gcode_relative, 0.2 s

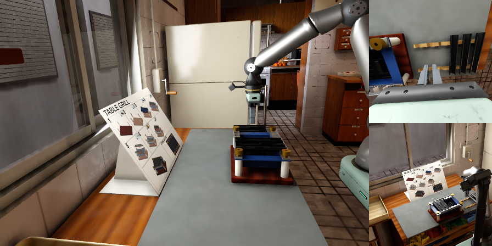R 461 -159 112, -1 0 -100, 0 -100 0, 9. Base. Camera 568 865 410, 17 -94 -29, -98 -17 -5

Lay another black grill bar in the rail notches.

G91 G1 X-0.3 Y-43.1 Z-11.6 A0.0 B0.0 C0.0 S9.7
